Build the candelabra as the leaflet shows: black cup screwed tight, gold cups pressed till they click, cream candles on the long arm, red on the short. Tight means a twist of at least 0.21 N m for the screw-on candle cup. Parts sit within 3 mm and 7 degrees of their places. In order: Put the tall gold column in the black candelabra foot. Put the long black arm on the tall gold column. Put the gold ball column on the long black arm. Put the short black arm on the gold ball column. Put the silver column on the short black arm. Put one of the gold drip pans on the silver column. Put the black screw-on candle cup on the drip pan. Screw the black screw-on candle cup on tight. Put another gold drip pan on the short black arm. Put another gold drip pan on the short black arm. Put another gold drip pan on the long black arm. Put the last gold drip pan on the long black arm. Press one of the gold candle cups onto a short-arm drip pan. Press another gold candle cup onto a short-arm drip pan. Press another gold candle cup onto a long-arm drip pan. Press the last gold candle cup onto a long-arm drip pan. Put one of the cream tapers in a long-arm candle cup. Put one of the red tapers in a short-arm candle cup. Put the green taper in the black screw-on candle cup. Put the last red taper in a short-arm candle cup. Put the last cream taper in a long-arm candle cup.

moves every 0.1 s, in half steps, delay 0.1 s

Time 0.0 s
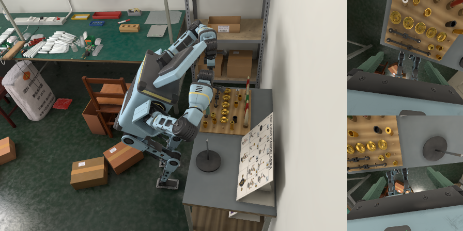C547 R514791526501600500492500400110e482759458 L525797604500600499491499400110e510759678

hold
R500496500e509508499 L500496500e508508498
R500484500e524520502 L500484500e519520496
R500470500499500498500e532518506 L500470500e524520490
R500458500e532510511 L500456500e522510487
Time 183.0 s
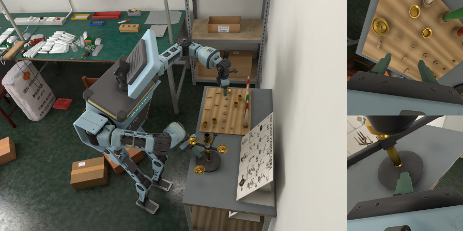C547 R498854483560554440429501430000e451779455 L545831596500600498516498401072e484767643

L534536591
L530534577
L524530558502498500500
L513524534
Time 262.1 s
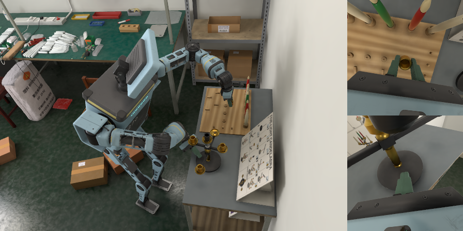C547 R498854483559554440429501430000e451779454 L552830560520598493471499404029e498770629

L454480409500506502500
L454480407500506502500
L454482407500506500500
L454484409500506500500e531492438
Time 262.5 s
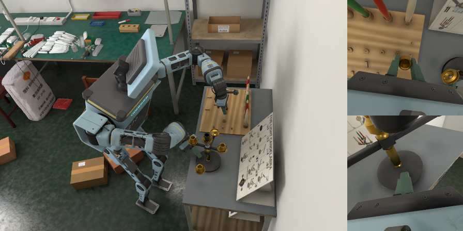C547 R498854483559554440429501430000e451779454 L541825541519598493467499406029e504770619

L452484409
L452482409500504502500
L454484409500506502500
L459488416
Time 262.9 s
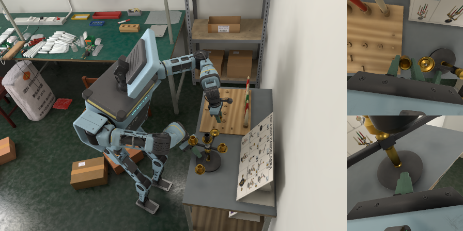C547 R498854483559554440429501430000e450779454 L529821522518598492464499407029e511769605

L464494426500502500500
L475500448500502500500
L486506468
L496514485
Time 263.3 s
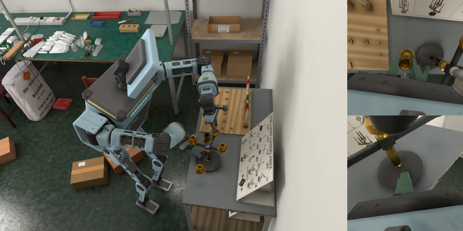C547 R498854483559554440429501430000e451779454 L522820509518598492462499407029e514769590

L503520494
L504516499
hold
hold
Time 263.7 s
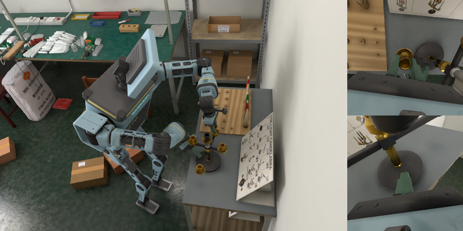C547 R498854483559554440429501430000e451779454 L521823507518598492462499407029e514771589

hold
hold
L504504499
L506504497
L506504497
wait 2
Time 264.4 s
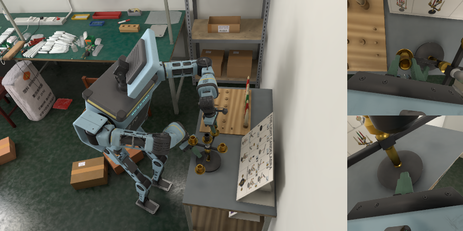C547 R498854483559554440429501430000e451779454 L522823507518598492462499407029e514771589

hold
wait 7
L506504499
L506508499
L504512501
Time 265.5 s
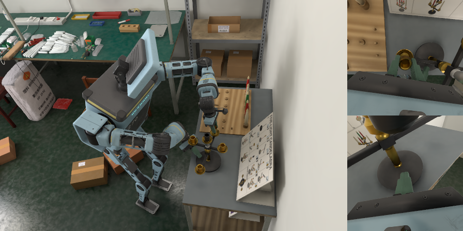C547 R498854483559554440429501430000e451779454 L522823507518598492462499407029e514771589

L502514498
L502514498
L504512499
L504512499
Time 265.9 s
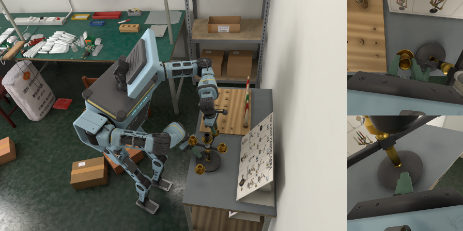C547 R498854483559554440429501430000e451779454 L522826507518598492462499407029e514772589

L505514497
L505518497
L505520497
R501528494 L503524496
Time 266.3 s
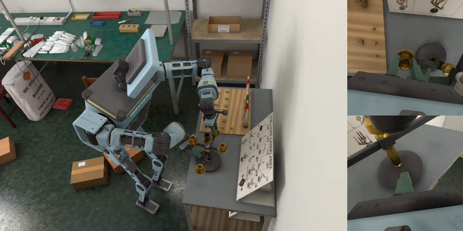C547 R497854483559554441429501430000e450779454 L522827507518598492462499407029e514773589

L503528496e500504500
L503530496
L503532496
L503532496
